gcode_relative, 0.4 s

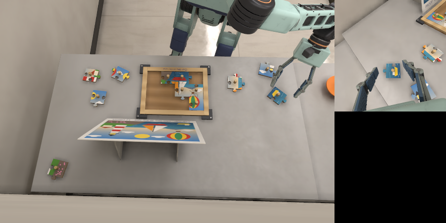R 299 403 78, 54 -7 -84, -13 -99 -1, 83. Base. Camera 847 142 895, -32 -15 -94, -39 92 -1

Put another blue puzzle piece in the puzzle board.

G91 G1 X-0.4 Y-2.6 Z-33.0 A0.1 B-0.2 C-0.2 S27.5
